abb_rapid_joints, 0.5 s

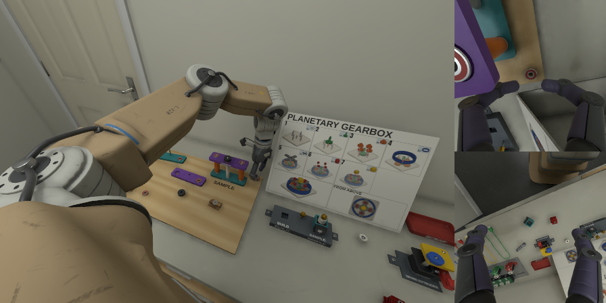R joints 145 29 -110 108 -84 46 74, 337 -231 308, 0 0 -100, 0 100 0, 126, tips 0 -74 146, 0 74 147. L joints 100 27 -122 59 -68 20 -41, 497 351 40, 0 0 -100, 97 26 0, 29, tips 0 23 130, 0 -23 131. Torso joints 466. Base. Head 48 39. Camera 82 65 547, 52 58 -63, 75 -67 0
T_ROB_R: MoveAbsJ [145.1,28.6,-110.4,108.2,-83.8,45.7,73.5], vmax, fine, tool0;
T_ROB_R: g_MoveTo 126.1;
T_ROB_R: Set_thumb [0.0,-74.4,146.1];
T_ROB_R: Set_index [0.0,73.6,146.7];
T_ROB_L: MoveAbsJ [99.7,26.6,-122.2,58.9,-68.4,20.1,-40.8], vmax, fine, tool0;
T_ROB_L: g_MoveTo 29.5;
T_ROB_L: Set_thumb [0.0,23.4,130.2];
T_ROB_L: Set_index [0.0,-22.7,130.6];
Set_torso [466.3];
Set_base [0.0,0.0,0.0];
Set_head [48.2,38.6];

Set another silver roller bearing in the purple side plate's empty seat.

T_ROB_L: MoveAbsJ [98.6,26.6,-122.3,58.5,-67.5,19.8,-41.0], vmax, fine, tool0;
T_ROB_L: Set_thumb [0.0,23.1,130.4];
T_ROB_L: Set_index [0.0,-22.6,130.7];
Set_base [0.0,0.1,0.0];
